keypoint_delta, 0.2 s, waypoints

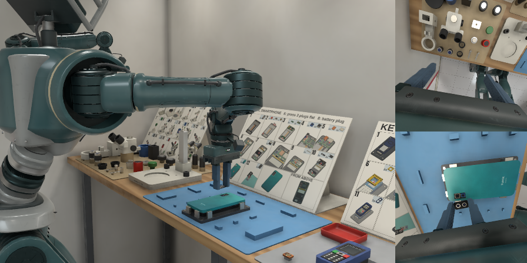R 73 352 1137, 1 100 -1, -73 0 -69, 31. L -357 119 1551, 0 100 0, 60 0 -80, 110. Base. Camera 415, 0 17 99, 100 -1 0

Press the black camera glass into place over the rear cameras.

R508508493500500490500500504 L500500500 B500500500
